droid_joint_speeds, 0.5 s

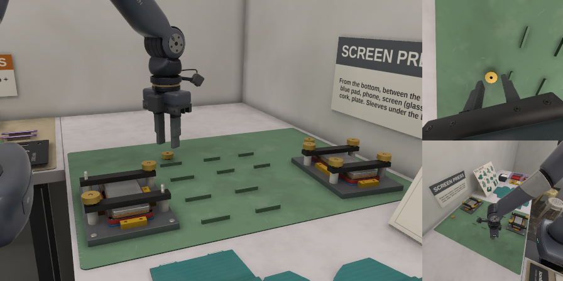R joints -23 44 93 0 43 -6, 465 175 47, 0 0 -100, 49 -87 0, 36. Torso joints 523. Base. Camera 236 -635 320, 37 88 -31, 92 -38 1

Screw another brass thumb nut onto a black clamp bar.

[0.00, 0.11, -0.01, 0.03, -0.11, -0.01, 0.67, 0.000, 0.000, 0.000, 0.000]
